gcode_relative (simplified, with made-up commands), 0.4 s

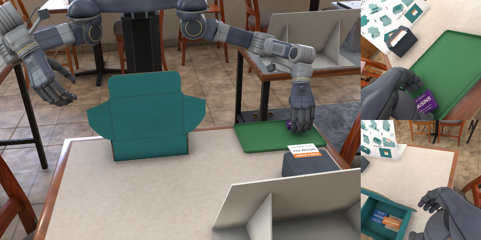R 574 -194 1010, -36 57 -74, 91 6 -41, 54, tips 15 12 124, 21 81 125, 4 81 125, -12 82 122, -27 84 109. L 487 500 777, 0 -1 -100, -97 24 0, 58, tips 15 -10 125, 21 -83 126, 4 -83 125, -13 -84 121, -28 -86 110. Base. Camera 1527 30 1428, -86 7 -50, 10 99 -4

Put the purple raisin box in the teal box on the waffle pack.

T1 G91 G1 X0.0 Y0.0 Z0.0 A0.0 B0.0 C0.0 S53.4
T2 G91 G1 X0.5 Y-0.4 Z-3.1 A0.0 B0.0 C0.0 S53.3
T2 M100 (thumb) -0.1 -2.7 0.0
T2 M100 (index) 0.0 5.2 0.0
T2 M100 (middle) 0.0 4.7 0.0
T2 M100 (ring) 0.0 5.5 0.2
T2 M100 (little) 0.0 4.1 0.0
